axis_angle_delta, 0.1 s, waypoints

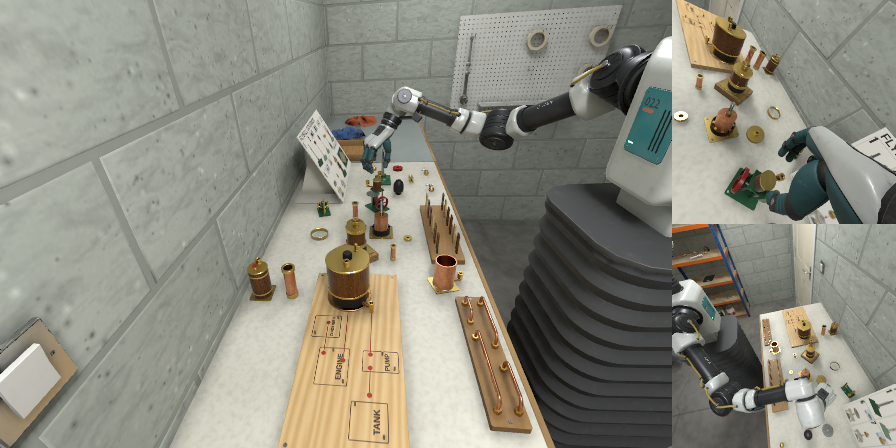R 500 -498 163, 0 0 -100, 83 56 0, 49, tips 15 14 124, 24 79 125, 7 79 125, -10 40 67, -21 39 59. Base. Camera 556 572 592, 8 -85 -52, -100 -6 -6

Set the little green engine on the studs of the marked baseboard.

position: -0.1 -0.1 -1.8; rotation: 0.00 0.82 -0.57 0.2; gripper: 3.7; thumb: 0.1 0.8 0.0; index: 0.0 -0.3 0.0; middle: 0.0 -0.3 -0.1; ring: 0.0 0.1 -0.1; little: 0.0 0.0 0.0
